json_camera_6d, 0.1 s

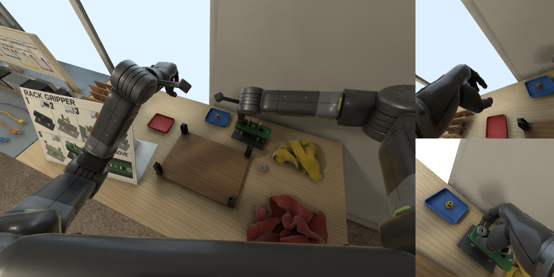R 141 -85 692, -1 56 83, 28 -79 54, 26, tips 16 26 124, 24 68 126, 6 66 125, -10 41 59, -22 40 53. L -111 -172 559, 8 23 97, -14 96 -22, 13, tips 15 -27 124, 15 -66 125, 6 -44 74, -10 -40 66, -21 -39 60. Base. Head 2 55. Camera 623, 0 -56 -83
{"right": {"position": [0.141, -0.085, 0.692], "rotation": [-0.959, -0.238, 0.153, 0.283, -0.794, 0.538], "gripper": 0.026, "thumb": [0.016, 0.026, 0.124], "index": [0.024, 0.068, 0.126], "middle": [0.006, 0.066, 0.125], "ring": [-0.010, 0.041, 0.059], "little": [-0.022, 0.040, 0.053]}, "left": {"position": [-0.111, -0.172, 0.559], "rotation": [0.986, 0.121, -0.110, -0.143, 0.965, -0.221], "gripper": 0.013, "thumb": [0.015, -0.027, 0.124], "index": [0.015, -0.066, 0.125], "middle": [0.006, -0.044, 0.074], "ring": [-0.010, -0.040, 0.066], "little": [-0.021, -0.039, 0.060]}, "base": [0.000, 0.000, 0.000], "head": [0.036, 0.961]}

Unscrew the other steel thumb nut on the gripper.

{"right": {"position": [0.140, -0.085, 0.692], "rotation": [-0.708, -0.583, 0.398, 0.706, -0.588, 0.394], "gripper": 0.026, "thumb": [0.015, 0.026, 0.124], "index": [0.024, 0.068, 0.125], "middle": [0.006, 0.066, 0.125], "ring": [-0.010, 0.040, 0.065], "little": [-0.021, 0.039, 0.058]}, "left": {"position": [-0.111, -0.172, 0.559], "rotation": [0.986, 0.121, -0.111, -0.143, 0.964, -0.222], "gripper": 0.013, "thumb": [0.015, -0.027, 0.124], "index": [0.015, -0.067, 0.125], "middle": [0.006, -0.044, 0.073], "ring": [-0.010, -0.040, 0.066], "little": [-0.021, -0.039, 0.060]}, "base": [0.000, 0.000, 0.000], "head": [0.036, 0.961]}
